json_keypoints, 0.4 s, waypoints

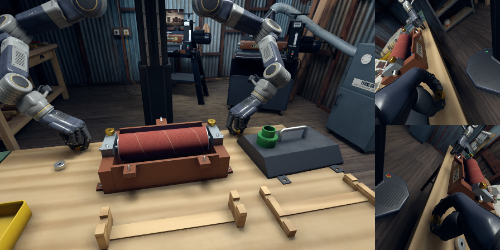R 330 -288 15, 0 0 -100, 10 99 0, 18, tips 15 31 124, 24 63 126, 6 64 125, -10 40 61, -21 39 55. L 334 281 15, -1 0 -100, -10 100 0, 18, tips 15 -29 124, 24 -63 125, 6 -62 125, -10 -40 63, -21 -39 57. Base. Camera 936 -27 397, -86 16 -48, 19 98 0
{"right": {"points": [329.4, -288.0, 135.3, 327.7, -306.8, 15.3, 331.5, -269.4, 15.3], "thumb": [14.9, 30.6, 124.2], "index": [24.1, 62.7, 125.6], "middle": [6.5, 63.7, 125.3], "ring": [-9.6, 39.8, 61.1], "little": [-20.8, 39.2, 55.2]}, "left": {"points": [334.4, 281.3, 135.5, 331.9, 300.0, 15.4, 335.7, 261.7, 15.5], "thumb": [15.5, -28.6, 124.0], "index": [23.5, -62.6, 125.1], "middle": [6.3, -61.5, 125.4], "ring": [-9.8, -40.2, 63.2], "little": [-20.9, -39.2, 57.1]}, "base": [0.0, 0.0, 0.000]}

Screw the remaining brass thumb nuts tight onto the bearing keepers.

{"right": {"points": [330.5, -288.7, 182.8, 331.1, -300.1, 62.8, 329.9, -277.3, 62.7], "thumb": [16.7, 48.0, 118.8], "index": [23.0, 54.0, 123.4], "middle": [6.2, 55.0, 122.1], "ring": [-9.5, 40.7, 57.3], "little": [-21.0, 40.2, 52.5]}, "left": {"points": [334.2, 281.6, 186.7, 331.2, 291.9, 66.7, 337.6, 269.4, 66.8], "thumb": [16.5, -41.9, 121.1], "index": [22.5, -56.6, 123.1], "middle": [6.0, -54.9, 122.9], "ring": [-9.8, -40.2, 59.3], "little": [-20.8, -39.2, 54.3]}}
